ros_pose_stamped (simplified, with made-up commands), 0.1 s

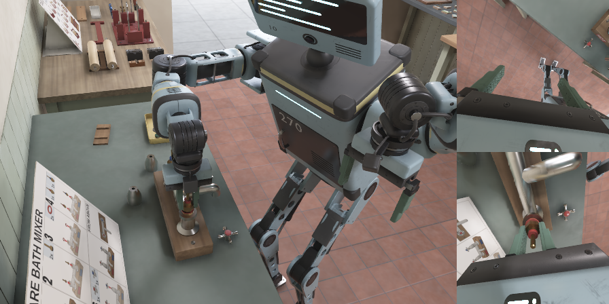R 519 -1 134, 0 1 -100, -93 37 0, 26. L 338 351 342, 0 0 -100, 0 -100 0, 110. Base. Camera 900 587 850, -51 -60 -62, -79 62 5
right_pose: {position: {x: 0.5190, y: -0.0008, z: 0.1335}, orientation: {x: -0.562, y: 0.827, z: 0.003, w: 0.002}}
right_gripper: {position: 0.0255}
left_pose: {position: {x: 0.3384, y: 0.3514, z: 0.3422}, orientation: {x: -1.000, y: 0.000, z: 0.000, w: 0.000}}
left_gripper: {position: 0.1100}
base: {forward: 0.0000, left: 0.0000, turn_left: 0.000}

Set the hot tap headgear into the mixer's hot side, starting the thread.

right_pose: {position: {x: 0.5191, y: -0.0008, z: 0.1336}, orientation: {x: -0.362, y: 0.932, z: 0.004, w: -0.001}}
right_gripper: {position: 0.0000}
left_pose: {position: {x: 0.3386, y: 0.3515, z: 0.3422}, orientation: {x: -1.000, y: 0.000, z: 0.000, w: 0.000}}
base: {forward: 0.0000, left: -0.0001, turn_left: 0.000}
